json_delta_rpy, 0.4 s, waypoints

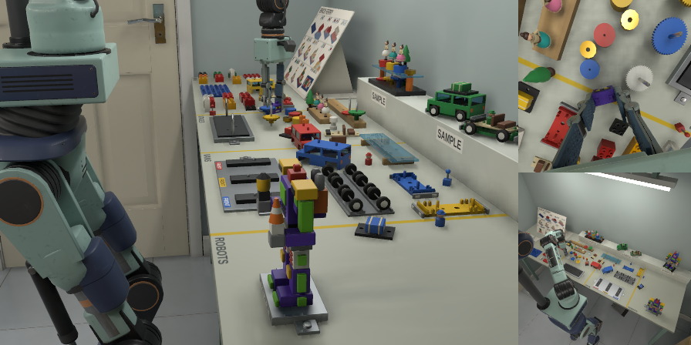R 488 449 26, 0 -1 -100, -77 -64 0, 37. Base. Camera 229 -1120 349, 13 94 -32, 99 -14 -1

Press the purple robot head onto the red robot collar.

{"arm": {"position": {"x": -0.1, "y": -1.1, "z": 24.5}, "grip": 0.19}, "base": {"forward": 0.1, "left": 0.1, "turn_left": 0.0}}
